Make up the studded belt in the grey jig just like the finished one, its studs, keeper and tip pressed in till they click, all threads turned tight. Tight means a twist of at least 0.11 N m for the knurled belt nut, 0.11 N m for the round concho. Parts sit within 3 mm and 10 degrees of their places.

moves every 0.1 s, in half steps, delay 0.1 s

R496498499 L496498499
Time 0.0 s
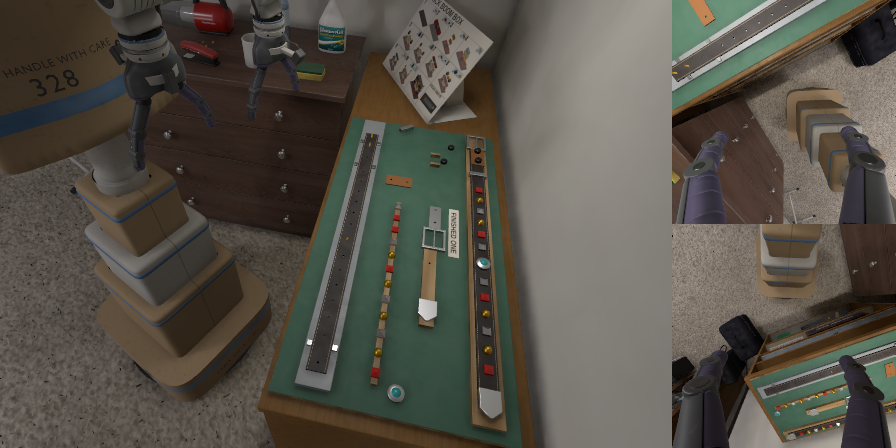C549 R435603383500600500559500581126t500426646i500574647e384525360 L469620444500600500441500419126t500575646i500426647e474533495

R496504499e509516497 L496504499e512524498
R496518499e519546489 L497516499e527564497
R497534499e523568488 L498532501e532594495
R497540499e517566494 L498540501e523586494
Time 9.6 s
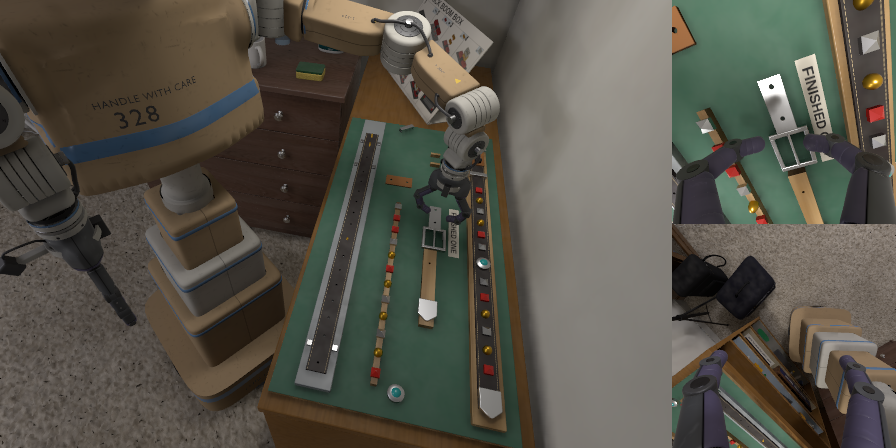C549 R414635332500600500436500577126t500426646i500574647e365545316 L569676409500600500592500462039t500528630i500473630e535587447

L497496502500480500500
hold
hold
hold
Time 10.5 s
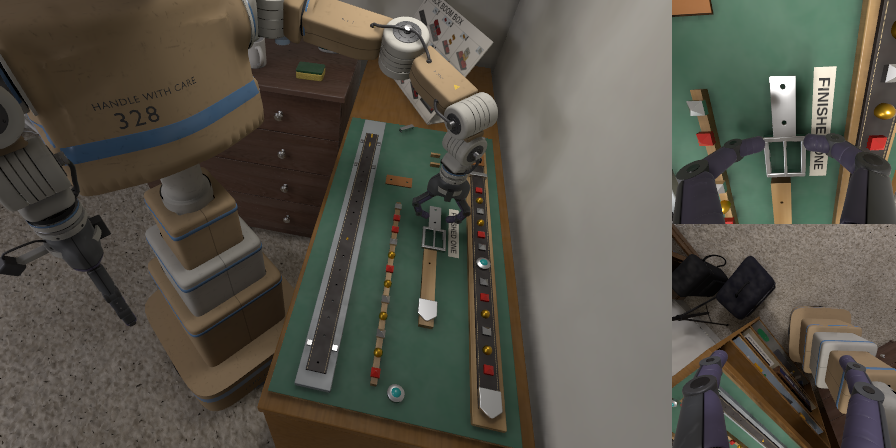C549 R414635332500600500436500576126t500426646i500574647e365545316 L569679409500600500598500480039t500528630i500473630e535589446

L497522502
L497518502
L496514500
L496514500
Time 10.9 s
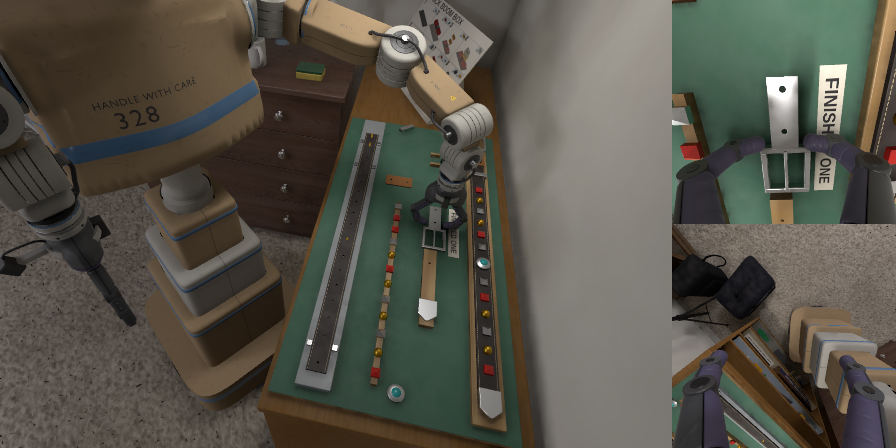C549 R414635332500600500436500576126t500426646i500574647e365545316 L569685409500600500598500479039t500528630i500473630e534592444

hold
L497500502
hold
Li500500501
Lt500495500i500504501
L497496502
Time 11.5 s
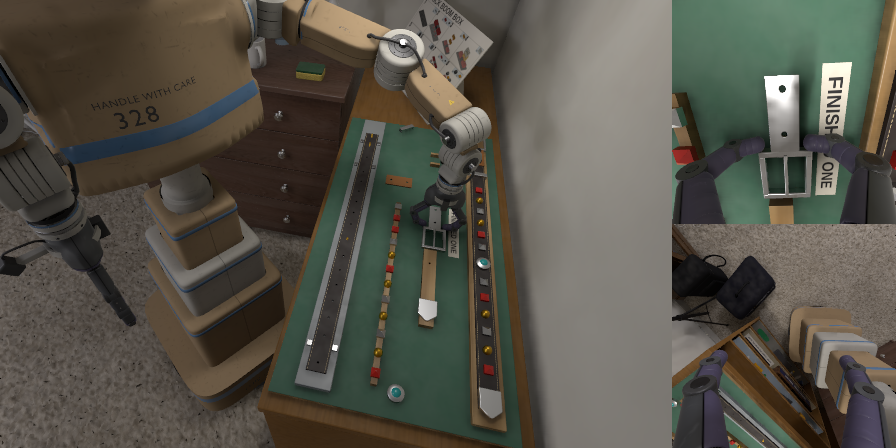C549 R414635332501600500436500577126t500426646i500574647e365545316 L569686409500600500598500479039t500528630i500472630e533594443

L497492502
Lt500497500i500505500
Li500505500
Lt500498500i500505500
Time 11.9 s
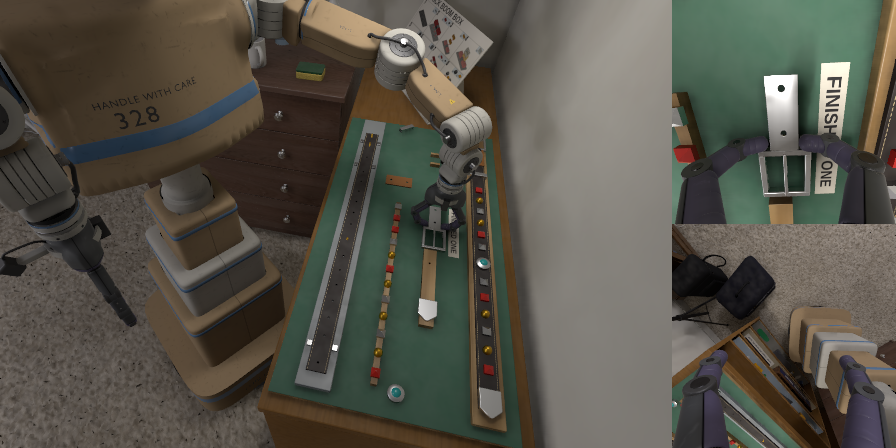C549 R414635332500600500436500577126t500426646i500574647e365545316 L569686409500600500598500479030t500523630i500476631e533593443

Lt500502500i500501500
Lt500497498i500508496
Lt500491495i500516491
Lt500487493i500520488
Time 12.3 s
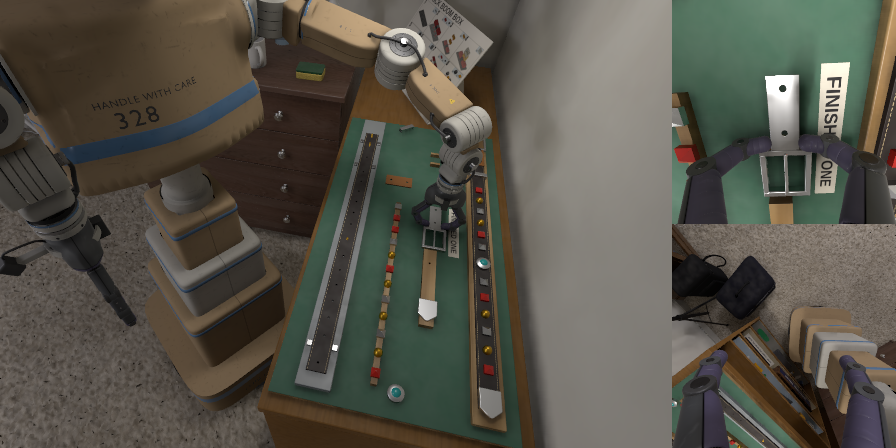C549 R414635332500600500436500576126t500426646i500574647e365545316 L569686409500600500598500479025t500522629i500481630e534593444

L495496503t500489495i500516492
Lt500490496i500514494
Lt500493498i500510497
Lt500496499i500506498
L495492503t500498499i500503499
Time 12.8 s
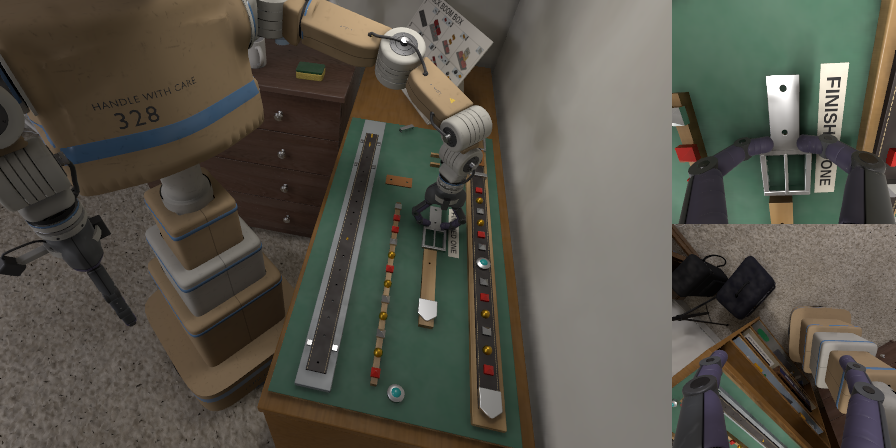C549 R414635332500600500436500577126t500426646i500574647e365545316 L569685409500600500598500479023t500521629i500482630e534593444

L495484503
L497472502
L496464500
L497460502
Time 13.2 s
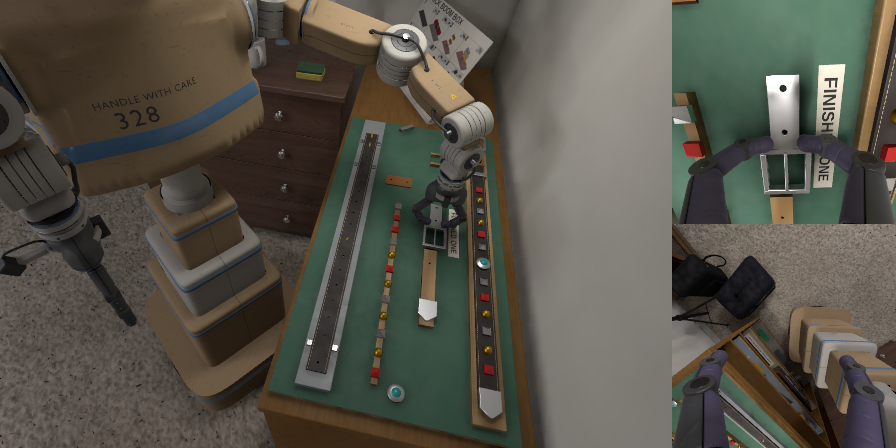C549 R414635332500600500436500576126t500426646i500574647e365545316 L569683409500600500598500479023t500521629i500482630e534591445

L495462503
L495476503
L496490500
hold
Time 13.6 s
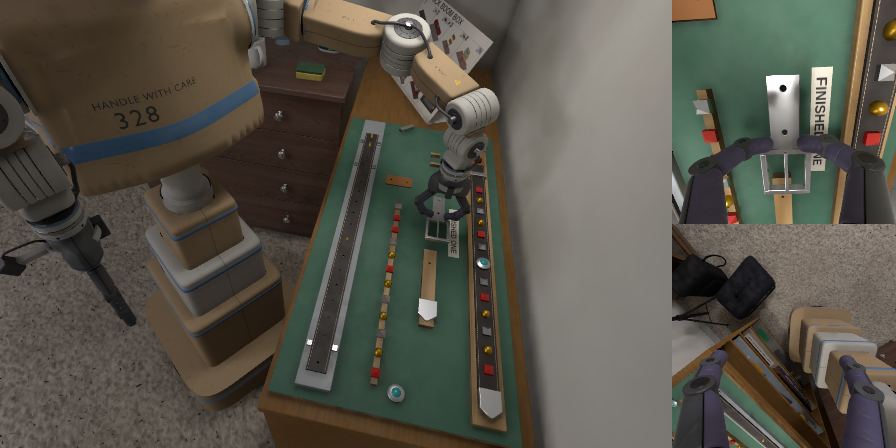C549 R414635332500600500436500576126t500426646i500574647e365545316 L569676409500600500598500479023t500521629i500482630e536588447

hold
hold
L494494506500494500500
L493492511500484500500e501490509
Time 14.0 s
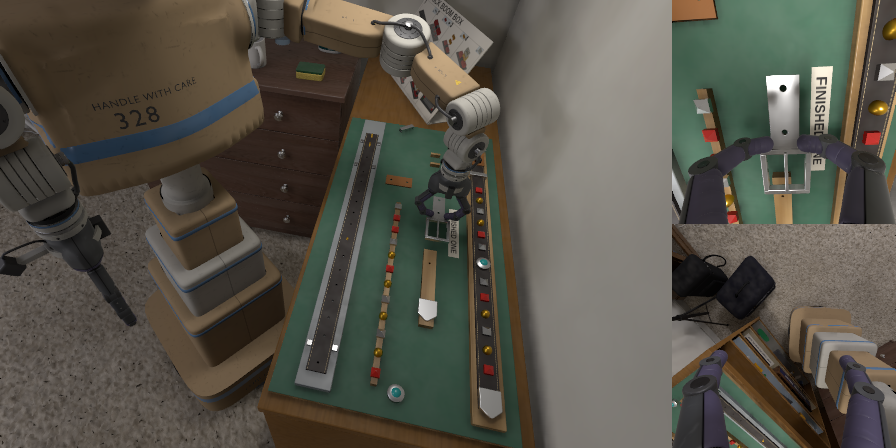C549 R414635332500600500436500577126t500426646i500574647e365545316 L569676409500600500598500479023t500521629i500482630e535588447

L488494529499460498500e512482537
L477496550500434500500e515486561
L470496573500420500500e516494582
L464496589500412500500e509496601
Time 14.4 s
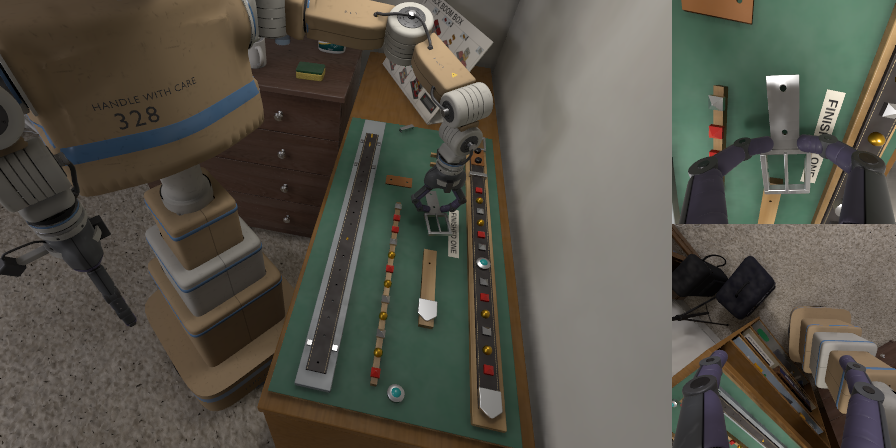C549 R414635332500600500436500576126t500426646i500574647e365545316 L566676415500600500600500509023t500521629i500482630e538585456

L460496598498406501500e501502610
L459496599498408501500e493508606
L458498602500408500500e484502602
L458496602500406500500
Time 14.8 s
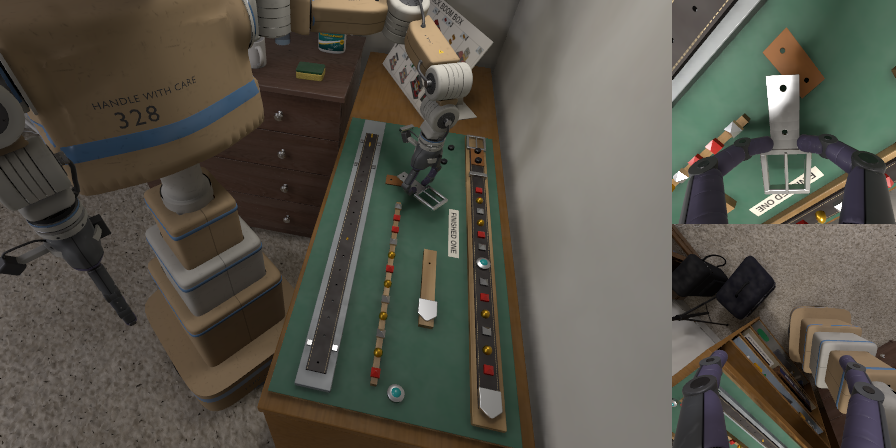C549 R414635332500600500436500577126t500426646i500574647e365545316 L559676436501600500571499570023t500521629i500482630e538585480

L458496602499404503500
L459498599499406503500
L459496597500408500500
L460496601500406500500
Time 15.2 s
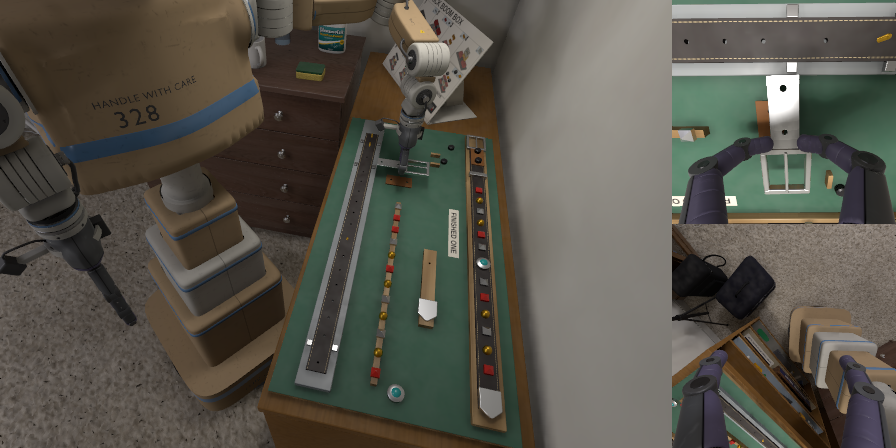C549 R414635332500600500436500577126t500426646i500574647e365545316 L551676455501600500517500599023t500521629i500482630e531584502

L460496601498408501500
L459496599498408501500
L460496598501406502500e434492568
L463498595501408502500e432494557
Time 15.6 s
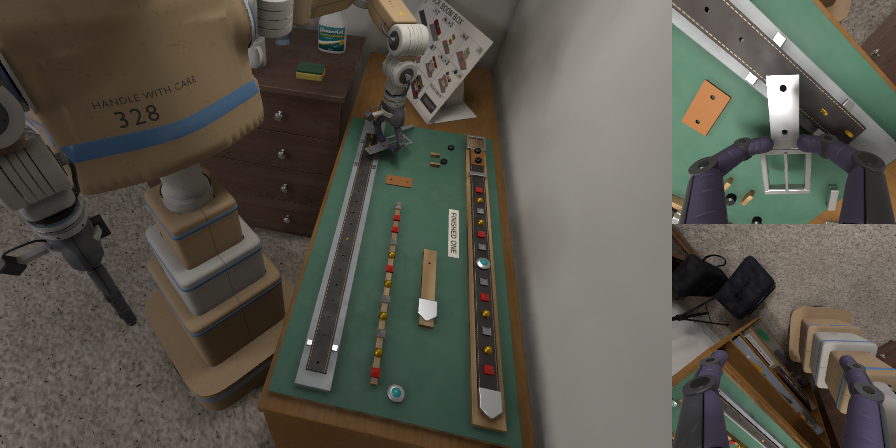C549 R414635332500600500436500577126t500426646i500574647e365545316 L542676480501600499442501581023t500521629i500482630e518582521

L469498574500416500500e441496545
L476500555500428500500e455498531
L485506533502452499500
L492512514502476499500
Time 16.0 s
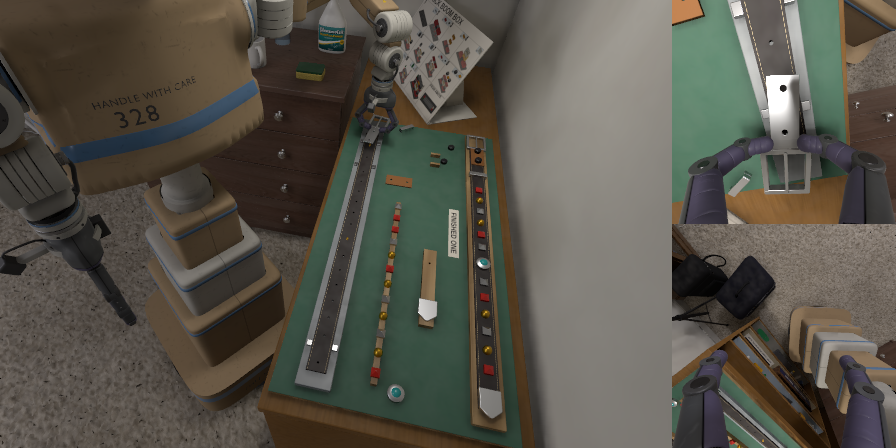C549 R414635332500600500436500577126t500426646i500574647e365545316 L535676497500600500405500531023t500521629i500482630e504581532

hold
L498500501
hold
L497496499500500500500
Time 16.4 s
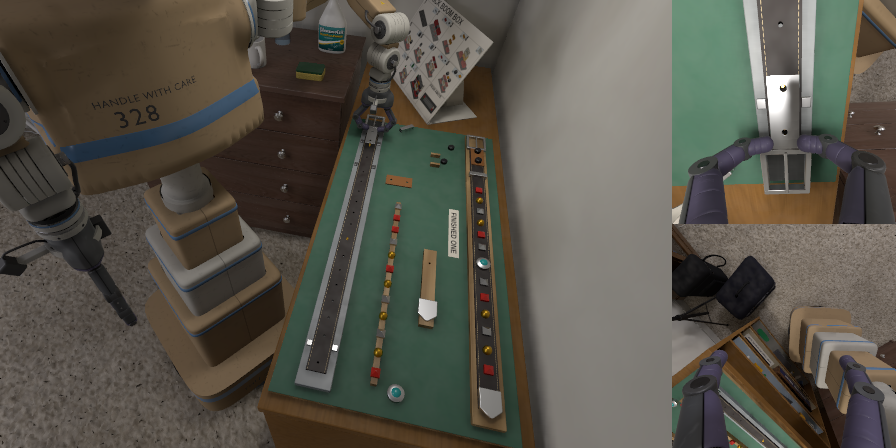C549 R414635332500600500436500576126t500426646i500574647e366545316 L535678498500600500402500520023t500521629i500482630e504581532

L497496499
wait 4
L499496498
hold
hold
hold
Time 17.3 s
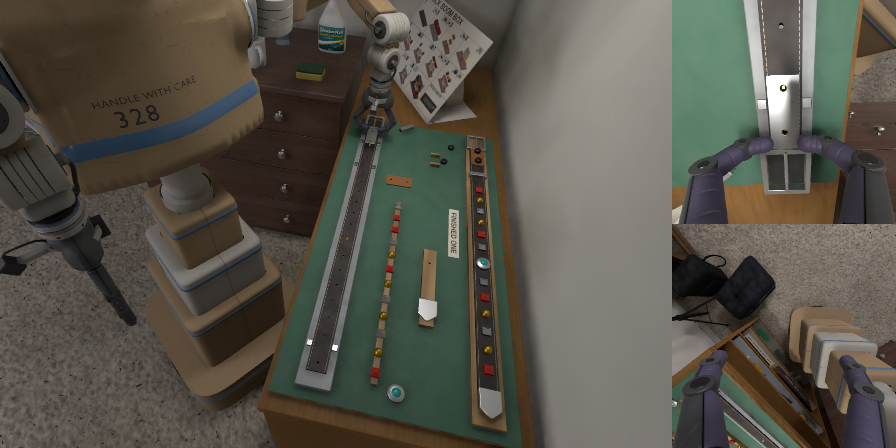C549 R414635332500600500436500577126t500426646i500574647e366545316 L535678498500600500402500520023t500521629i500482630e504581532

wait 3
L497498499
L497500499498498501500
L497500499
L497502499
L497502499
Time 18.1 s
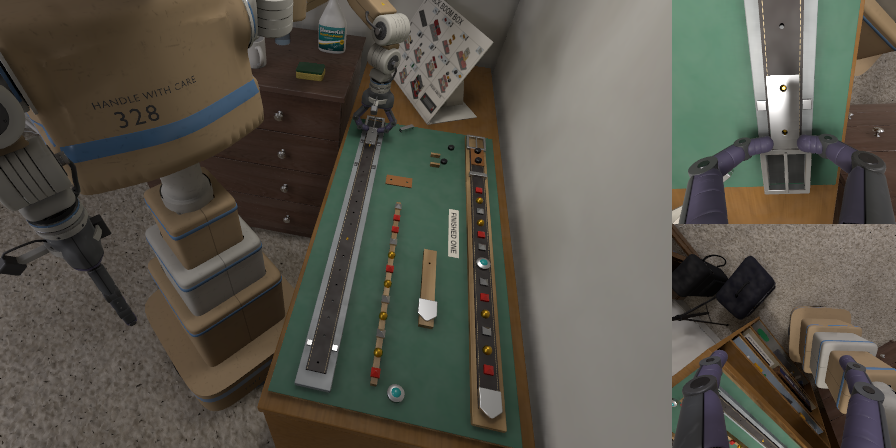C549 R414635332500600500436500577126t500426646i500574647e366545316 L535679498500600500402500519023t500521629i500482630e504581532

L498502501
hold
hold
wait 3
L496500500
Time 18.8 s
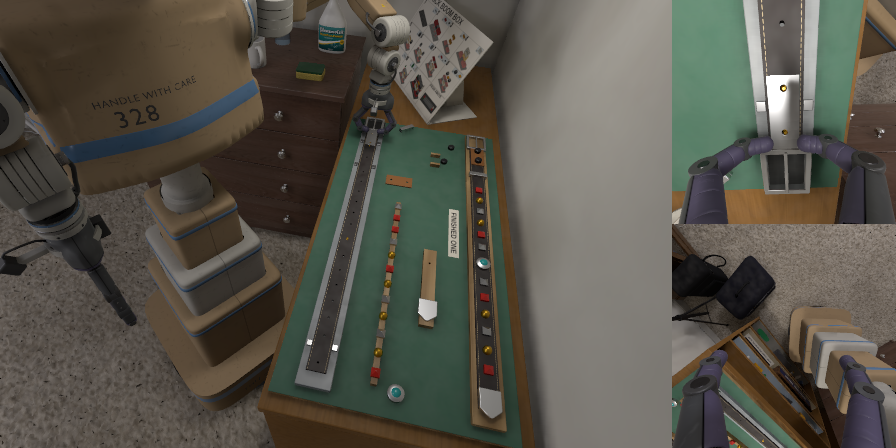C549 R414635332500600500436500577126t500426646i500574647e366545316 L535680498500600500402500520023t500521629i500482630e504581532

L496504500
L497506499
L498506501
L498502501
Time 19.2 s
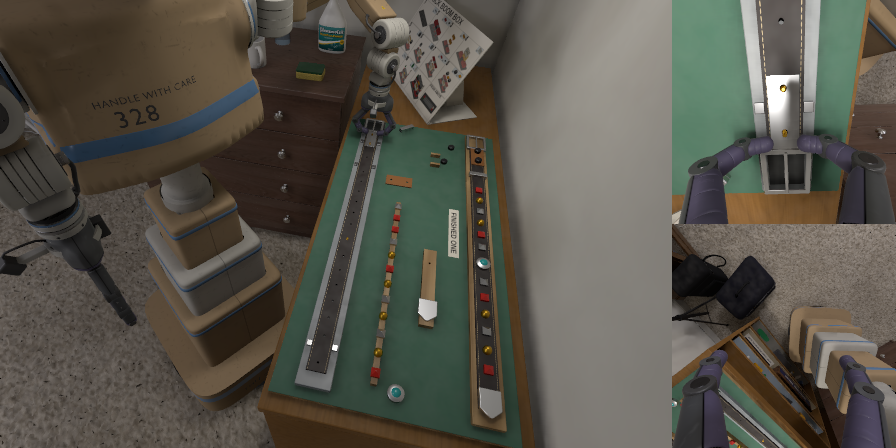C549 R414635332500600500436500577126t500426646i500574647e366545316 L535682498500600500402500520023t500521629i500482630e505582532

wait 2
Lt500498499i500502499
Lt500499500i500501500
Lt500501500i500499500
Lt500504500i500497500
Lt500506500i500494500
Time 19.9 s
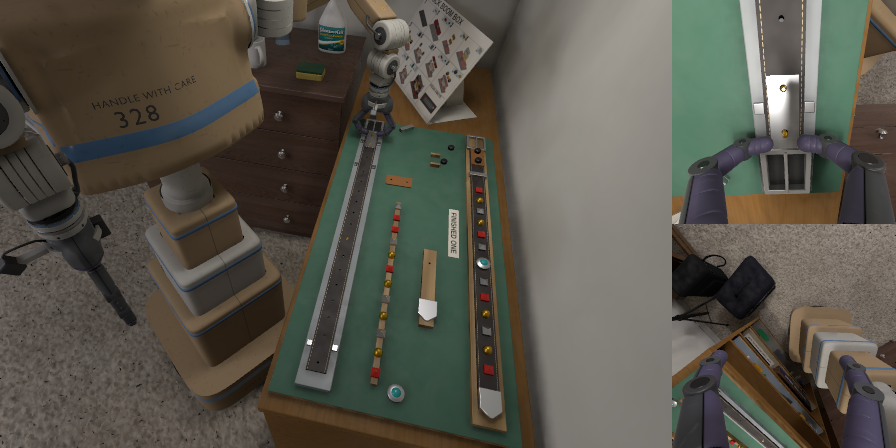C549 R414635332500600500436500577126t500426646i500574647e366545316 L535682498500600500402500520024t500522630i500481630e505582531

Lt500506500i500493500
Lt500503500
hold
hold
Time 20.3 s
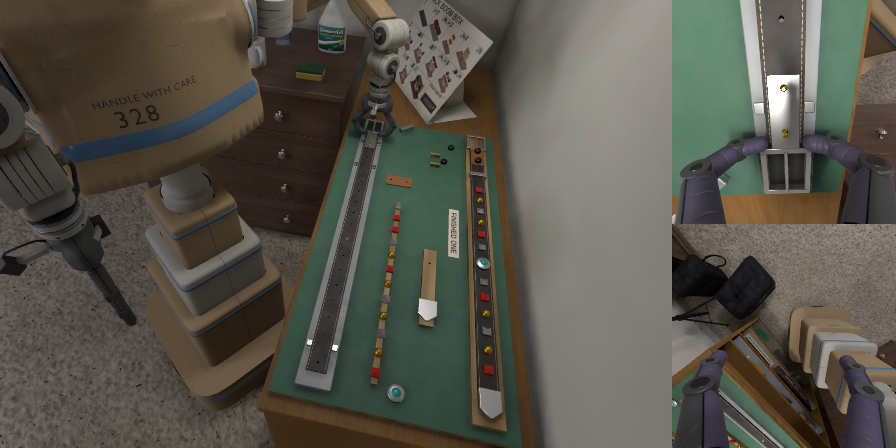C549 R414635332500600500436500577126t500426646i500574647e366545316 L535682498500600500402500519037t500528630i500475630e505582531

hold
L497496499
L497486499
L497474499
L496470500
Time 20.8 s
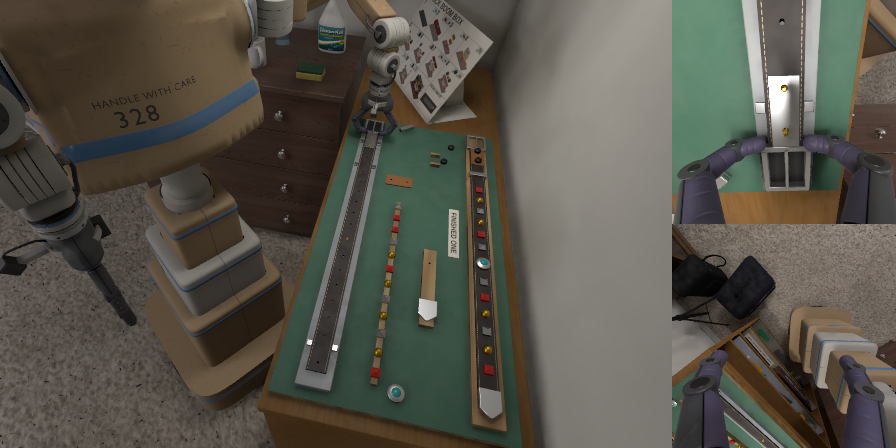C549 R414635332500600500436500576126t500426646i500574647e366545316 L535680498500600500402500519038t500528630i500474630e505582532

L497470499
L498482501
hold
hold
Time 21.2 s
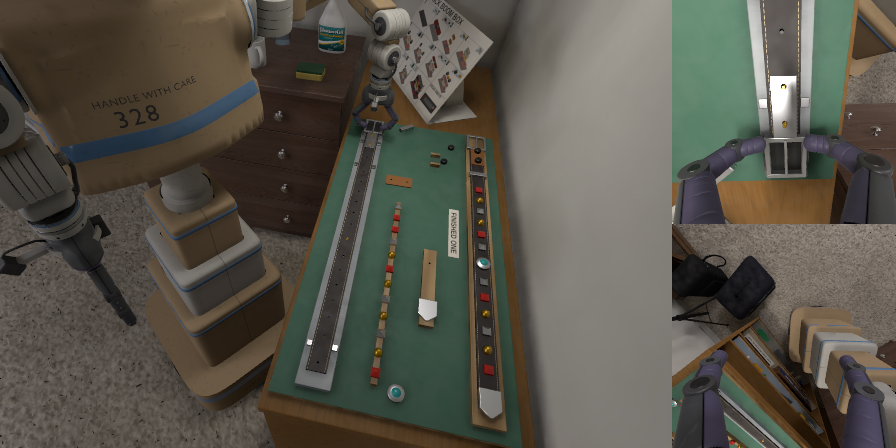C549 R414635332500600500436500577126t500426646i500574647e366545316 L535676498500600500402500519038t500528630i500474630e503580533

L497496499
hold
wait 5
L500498496500506500500t500503500i500495500
L501498487500516500500
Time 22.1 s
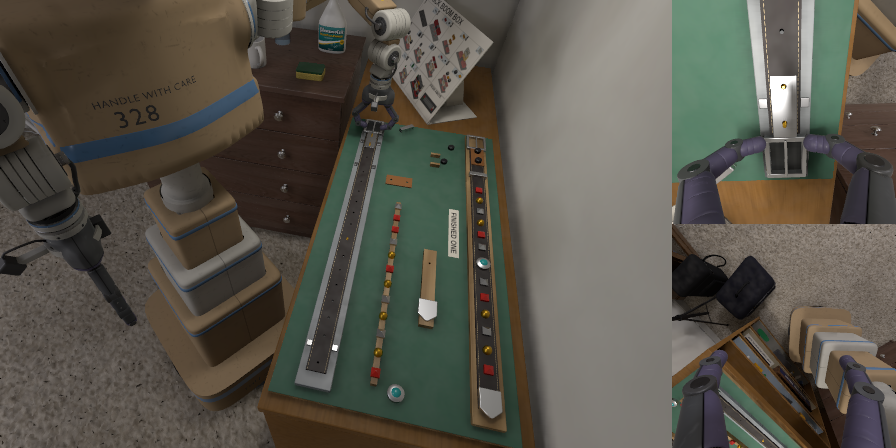C549 R414635332500600500436500577126t500426646i500574647e366545316 L535676498500600500402500520038t500528630i500474630e503580533

L509496469500538500500
L516496447500560500500
L522498427500572500500
L528498409499578498500
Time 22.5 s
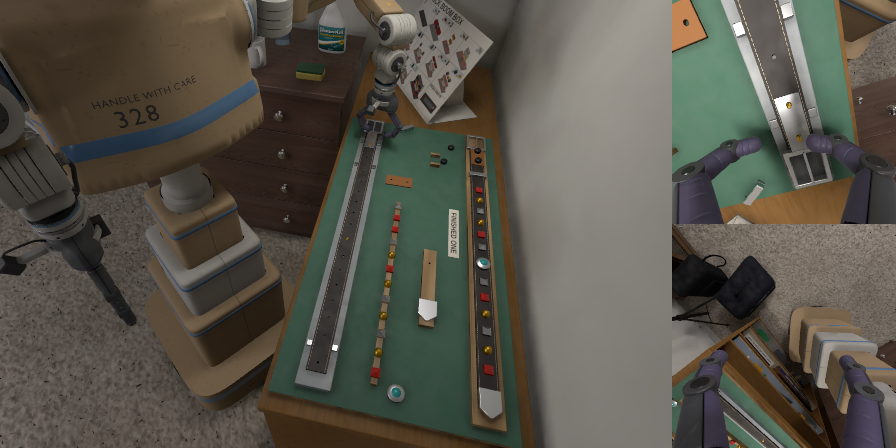C549 R414635332500600500436500577126t500426646i500574647e366545316 L538676489499600500414500552045t500531630i500469630e509581529

L530496401499580498500
L531496400502582499500
L529496404502580499500
L527496407499580498500
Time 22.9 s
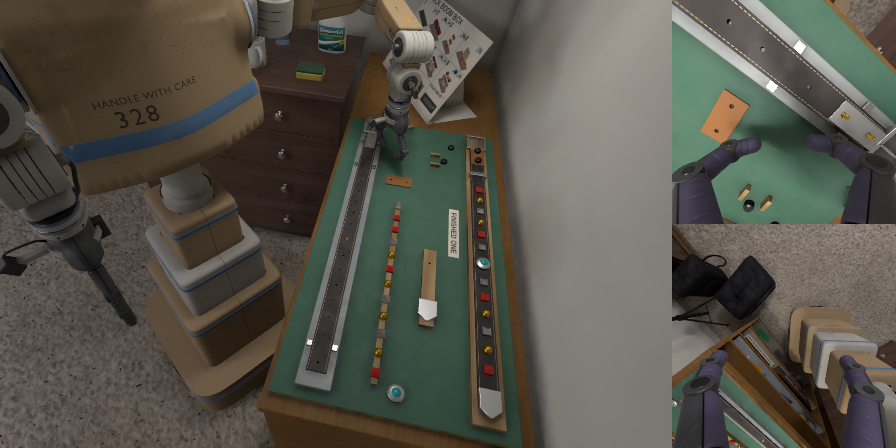C549 R414635332500600500436500576126t500426646i500574647e366545316 L545676468500600501460499592045t500531630i500469630e525584514

L524496418499576498500
L518496439500564500500e530500439
L511496462500546500500
L504496481499526498500
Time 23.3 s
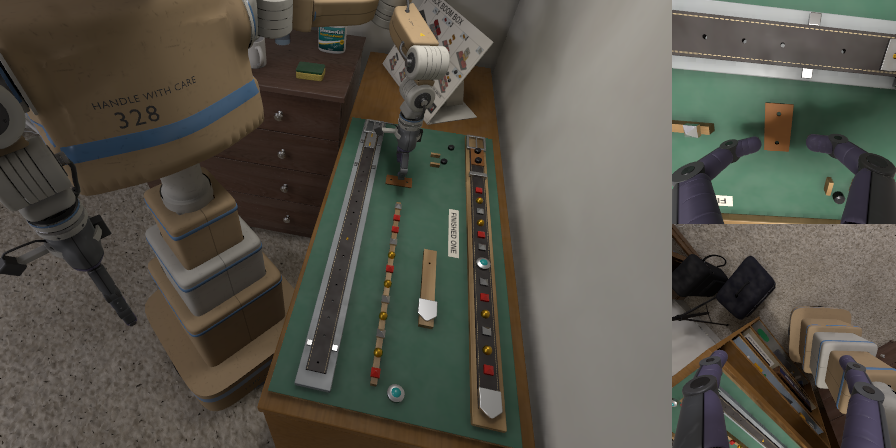C549 R414635332500600500436500576126t500426646i500574647e365545316 L550676451500600500512500599045t500531630i500469630e533585498

hold
L497496499
hold
L498496501500500500500
hold
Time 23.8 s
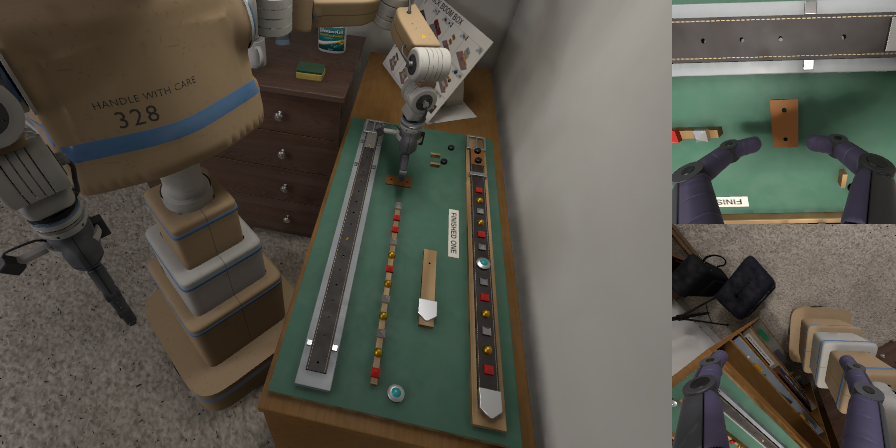C549 R414635332500600500436500576126t500426646i500574647e365545316 L551676450500600500519500598045t500531630i500469630e534585496

hold
hold
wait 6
L497514502
L497530502
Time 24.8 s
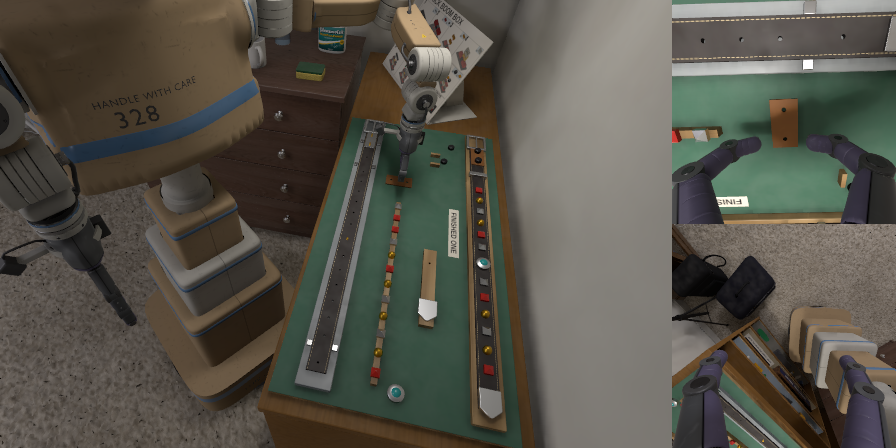C549 R414635332500600500436500577126t500426646i500574647e365545316 L551676450500600500519500598045t500531630i500469630e534585496

L496534500
L497532499
L498524501
L498512501
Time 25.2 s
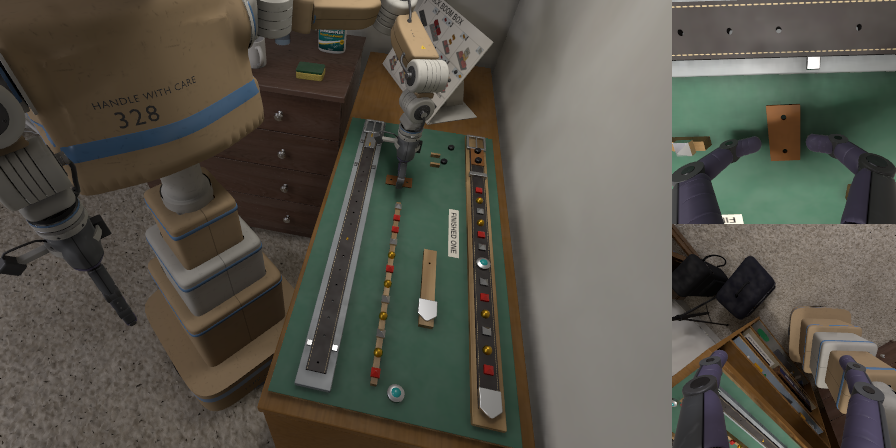C549 R414635332500600500436500577126t500426646i500574647e365545316 L551683450500600500519500598045t500531630i500469630e535588494

L497508499
L496506500
L496504500
L497500502i500500501
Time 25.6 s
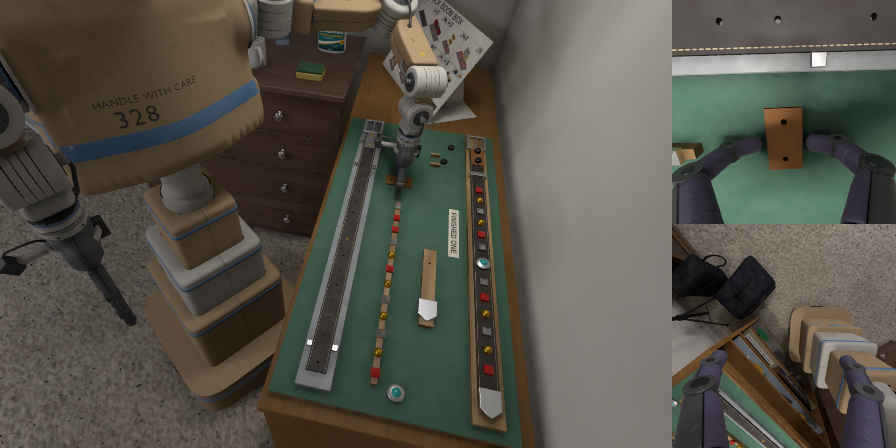C549 R414635332500600500436500576126t500426646i500574647e365545316 L551686450500600500519500598045t500531630i500469630e535589493

Lt500501501
Li500500502
Lt500493501i500504502
Li500504501
L498498501
Lt500497500i500505500
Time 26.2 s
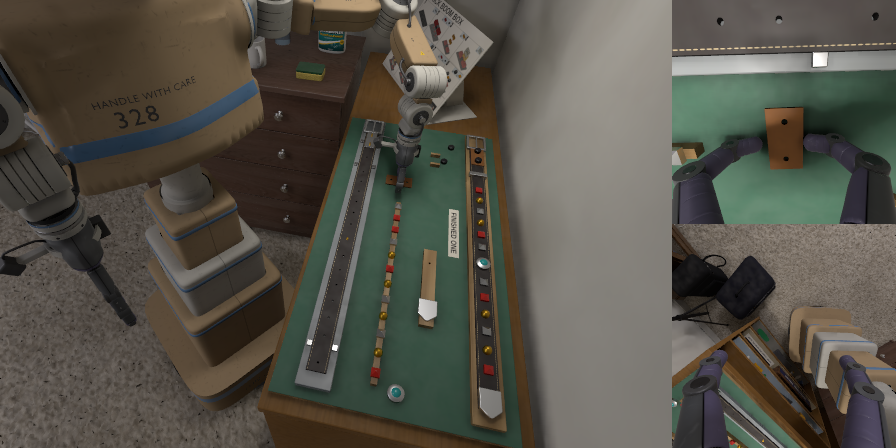C549 R414635332500600500436500577126t500426646i500574647e366545316 L551686450500600500519500598040t500527630i500470630e535589494

Lt500498500i500505500
Li500505500
Lt500498500i500505500
Lt500501499i500502499
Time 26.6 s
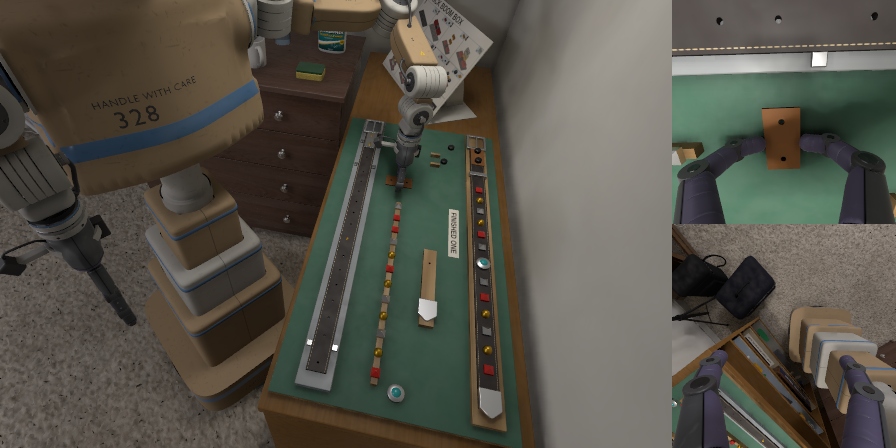C549 R414635332500600500436500576126t500426646i500574647e366545316 L551686450500600500519500598033t500524630i500474630e535589494

Lt500499498i500505498
Lt500499499
Lt500497499
L497496502
L497490502
L498484501
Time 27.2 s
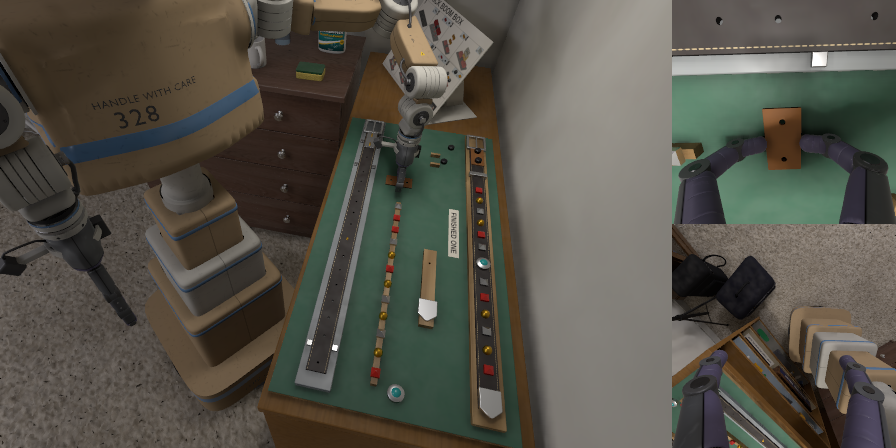C549 R414635332500600500436500576126t500426646i500574647e366545316 L551686450500600500519500598032t500524629i500475630e535589494

L497474499i500504499
L496464500
L497460499
L497464499
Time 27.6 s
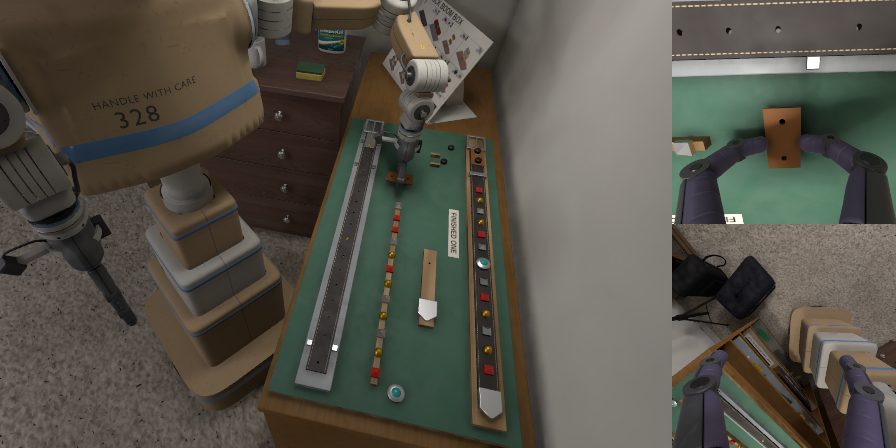C549 R414635332500600500436500576126t500426646i500574647e365545316 L551681450500600500519500598032t500524629i500476630e535587495

L497476499
hold
hold
hold
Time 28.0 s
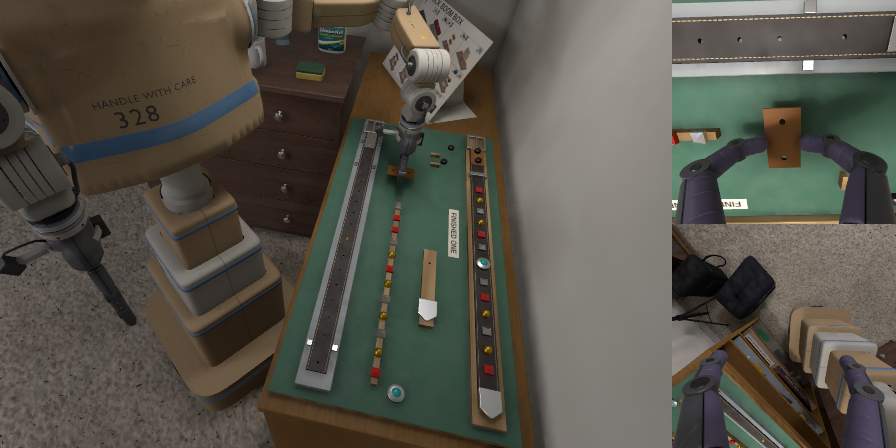C549 R414635332500600500436500577126t500426646i500574647e365545316 L551677450500600500519500598032t500524629i500476630e534586496

hold
L497496502500494500500
L494496509500486500500
L487496525500466500500
L479496542500444500500
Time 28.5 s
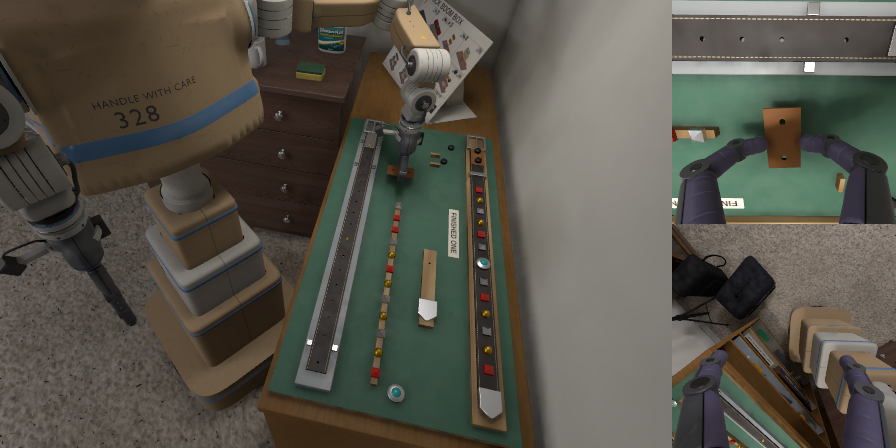C549 R414635332500600500436500576126t500426646i500574647e365545316 L550677451500600500516500599032t500524629i500476630e534586497

L470496561500428500500
L464496577500420500500
L457498586500416500500
L456498587500416500500
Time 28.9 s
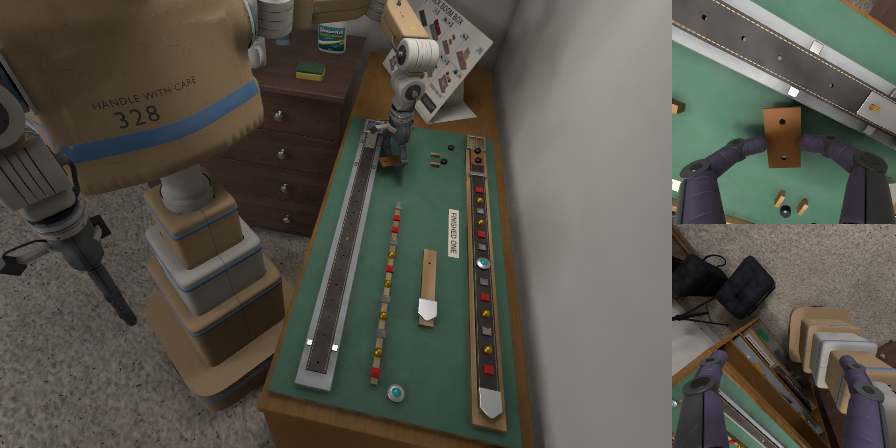C549 R414635332500600500436500576126t500426646i500574647e365545316 L545677464500600500464500593032t500524629i500476630e528585509

Re503502501 L458496588500416500500e439492569
L461496584500418500500
L466498566500424500500
L474498549500434500500
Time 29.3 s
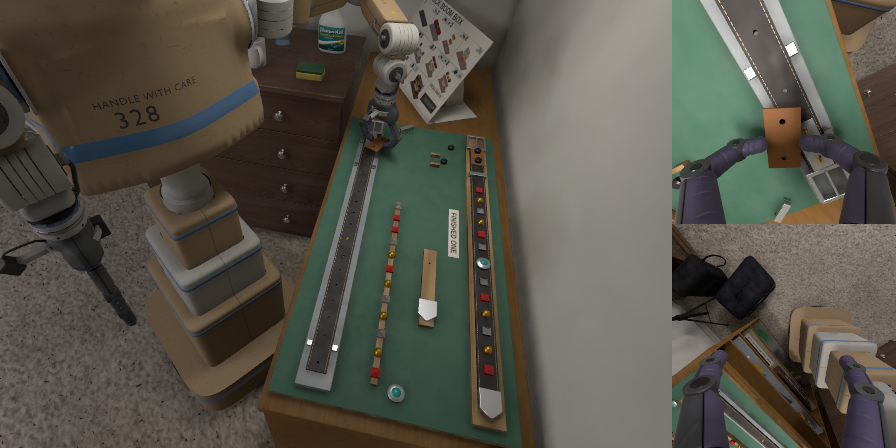C549 R414635332500600500436500577126t500426646i500574647e365545316 L536677483500600500416500554032t500524629i500476630e514582525

L484502531500456500500
L492506514501478502500
L496504505503492501500
hold
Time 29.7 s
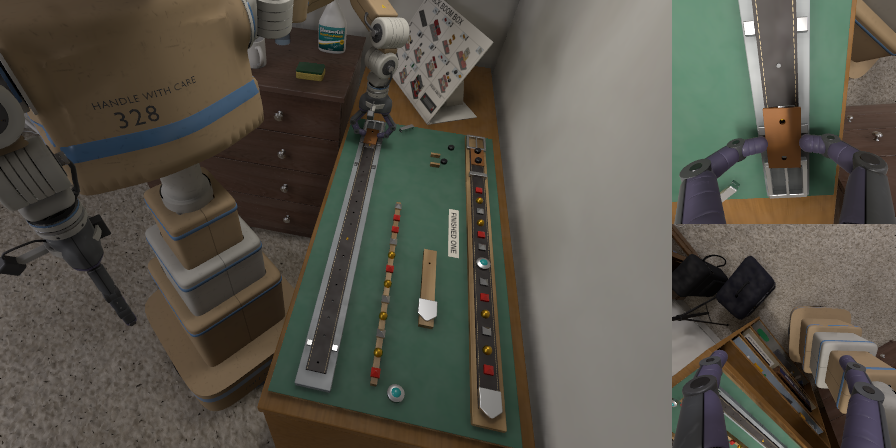C549 R414635332500600500436500577126t500426646i500574647e365545316 L533677490500600500403500523032t500524629i500476630e509581529

hold
hold
hold
L498496501497500499500
L499496498
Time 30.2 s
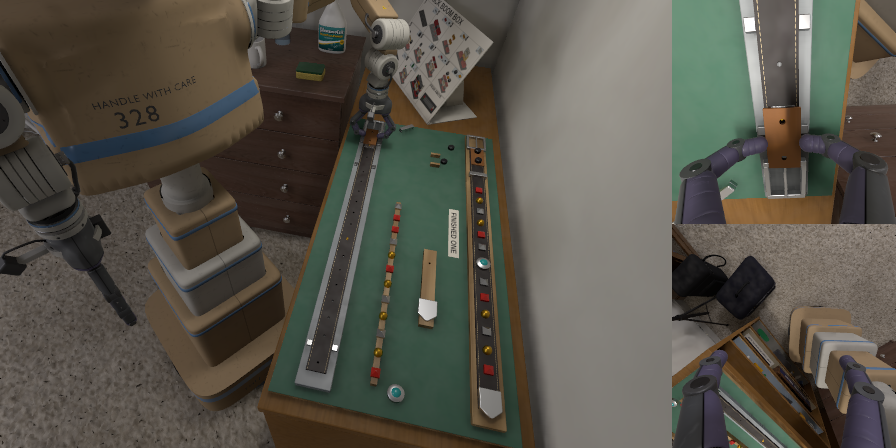C549 R414635332500600500436500576126t500426646i500574647e365545316 L532678490500600501402500521032t500524629i500476630e509581529

L499500498
L497502499
L498504501
L498502501
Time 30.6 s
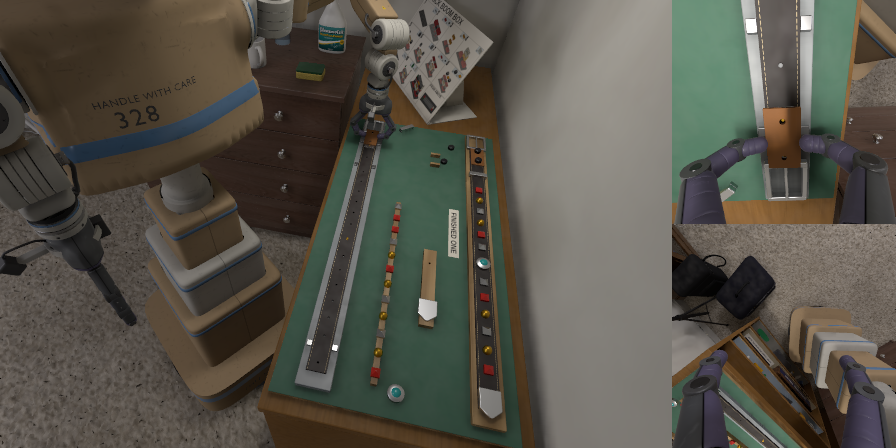C549 R414635332500600500436500577126t500426646i500574647e365545316 L533678490500600500402500521032t500524629i500476630e509581529

L496500500
hold
hold
hold
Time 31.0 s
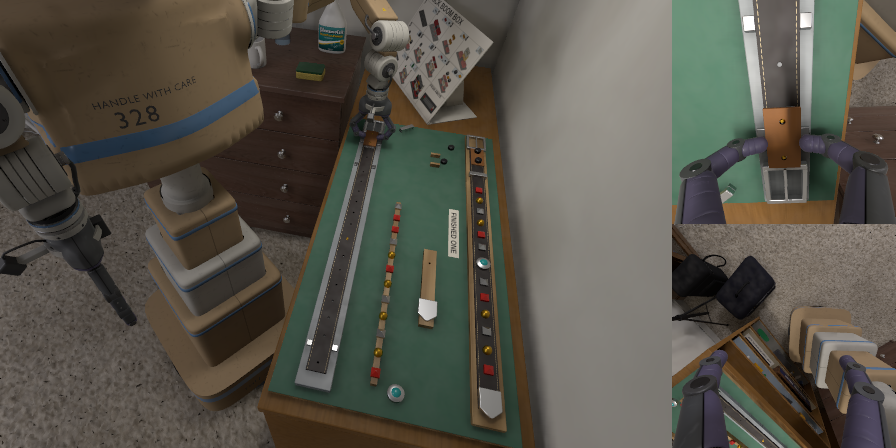C549 R414635332500600500436500577126t500426646i500574647e365545316 L533679490500600500402500521032t500524629i500476630e509581529

hold
L498500501
L498504501
L497504499
L497504499
hold
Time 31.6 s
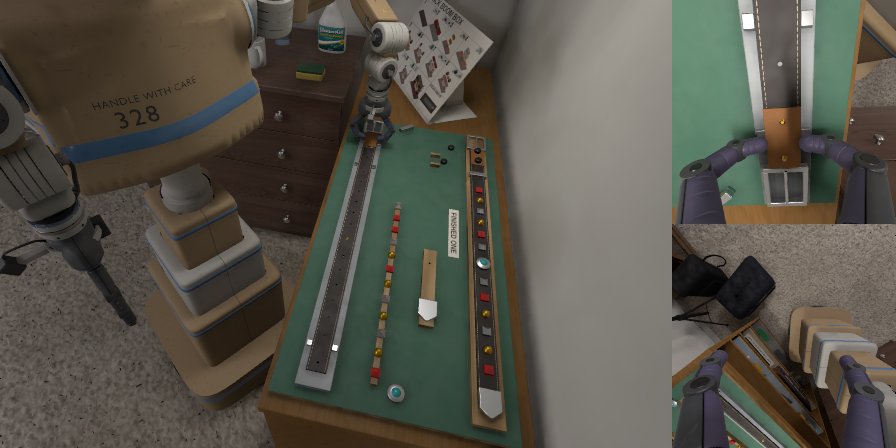C549 R414635332500600500436500577126t500426646i500574647e365545316 L533680490500600500402500521032t500524629i500476630e509581529

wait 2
Lt500499500i500501500
Lt500501500i500499500
Lt500504500i500497500
Lt500506500i500495500
Lt500505500
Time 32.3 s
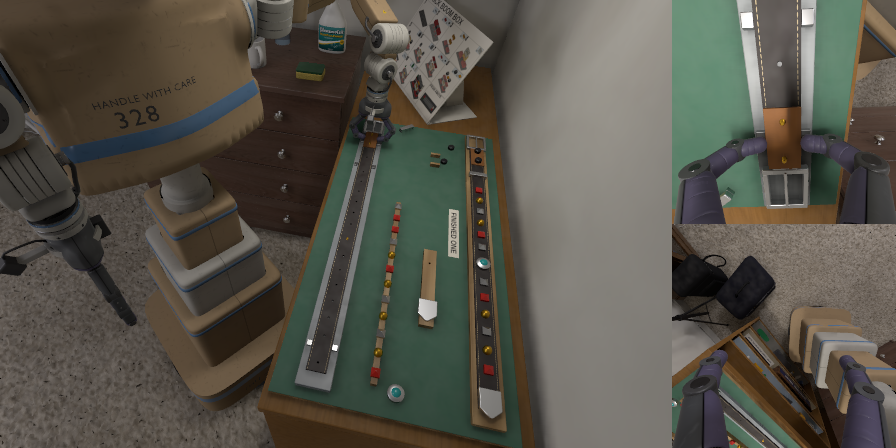C549 R414635332500600500436500577126t500426646i500574647e366545316 L533681490500600500402500521036t500526629i500474630e510581528

hold
Li500498501
hold
Lt500501501
L498496501
L498488501
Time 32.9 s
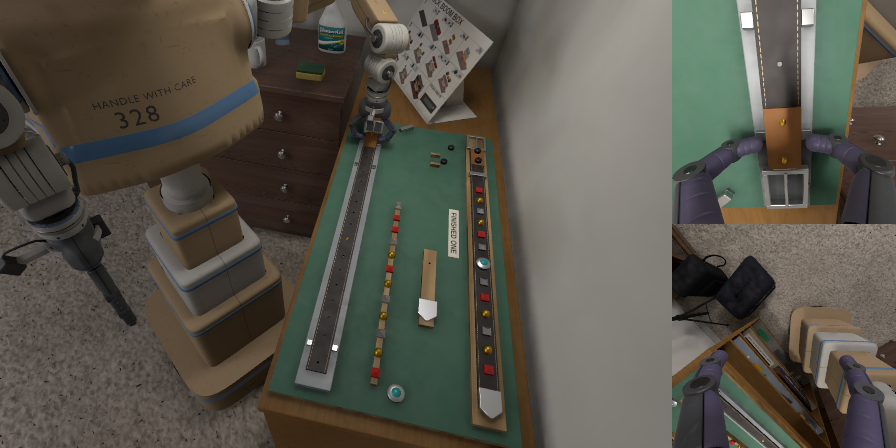C549 R414635332500600500436500577126t500426646i500574647e365545316 L533681490500600500402500521044t500531630i500470631e510581528

L497478499
L496474500
L497474502e489504509
L498482501
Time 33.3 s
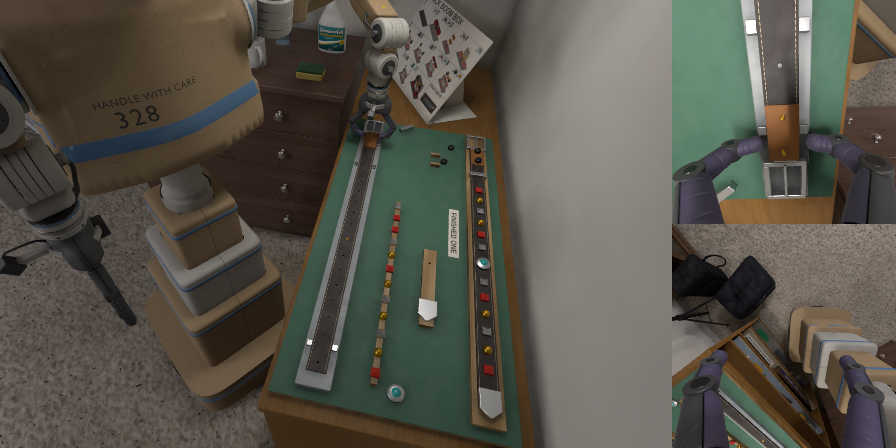C549 R414635332500600500436500577126t500426646i500574647e365545316 L532677490500600500402500521045t500531630i500470631e508580529

hold
hold
hold
hold
hold
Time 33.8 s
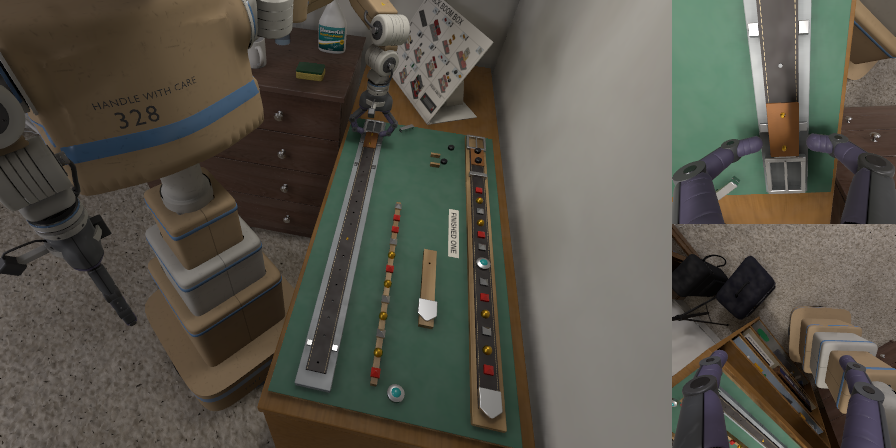C549 R414635332500600500436500576126t500426646i500574647e365545316 L533676490500600500402500521045t500531630i500470631e507581530

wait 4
L499498498
hold
hold
hold
L502496499t500491500i500505500
L508496497
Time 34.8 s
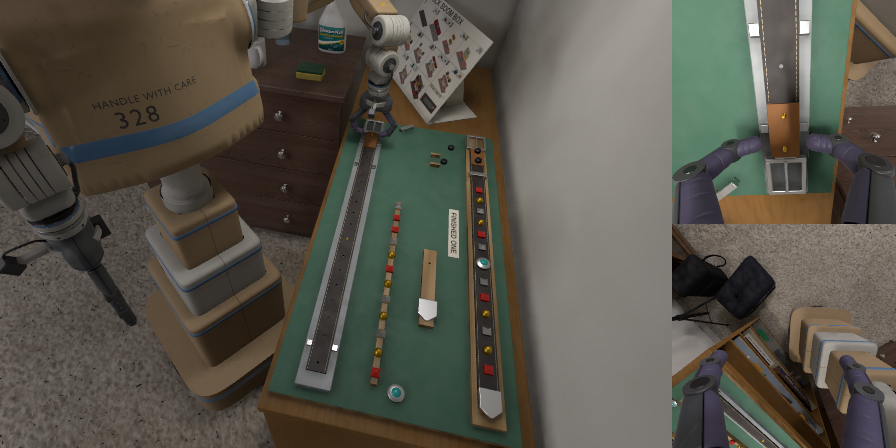C549 R414635332500600500436500577126t500426646i500574647e365545316 L533676490500600500402500521045t500531630i500470631e508581530

L525496491t500494500i500505500
L544498484t500498499i500505500
L566498477t500502499i500503499
L581496475t500499500i500502500
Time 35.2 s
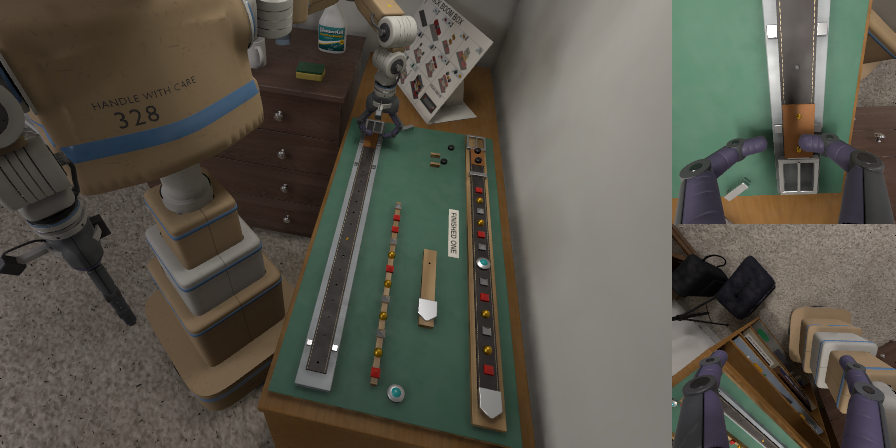C549 R414635332500600500436500577126t500426646i500574647e365545316 L539676488500600500402500521031t500523630i500476631e512582527

L591496471t500501500i500503499
L592496470t500499500i500501500
L592496470t500499499i500503499
L594496469t500499500i500500501
